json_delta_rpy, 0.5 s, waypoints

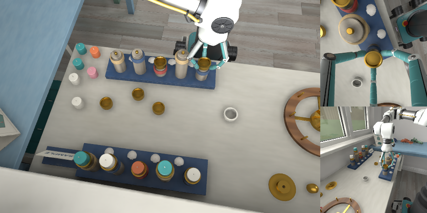R 356 -56 106, 1 0 -100, -57 82 0, 40, tips 0 -27 199, 23 13 199, -23 13 199. Base. Camera 812 -128 779, -38 -8 -92, -14 99 -3

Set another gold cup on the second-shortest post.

{"arm": {"position": {"x": 0.5, "y": -0.3, "z": 7.1}, "grip": 0.32, "thumb": {"thumb_x": 0.0, "thumb_y": -8.5, "thumb_z": 0.1}, "index": {"index_x": 7.9, "index_y": 5.0, "index_z": 0.3}, "middle": {"middle_x": -8.1, "middle_y": 5.3, "middle_z": 0.3}}, "base": {"forward": 0.0, "left": 0.2, "turn_left": 0.0}}
